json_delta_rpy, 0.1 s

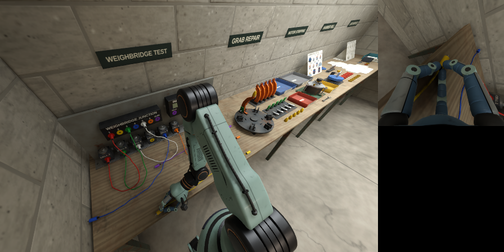R 245 181 865, -6 81 -58, 84 35 41, 7, tips 0 -9 145, 11 6 147, -9 9 147. Base. Camera 39 166 1567, 62 -38 -69, -52 -85 0

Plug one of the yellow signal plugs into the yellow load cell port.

{}
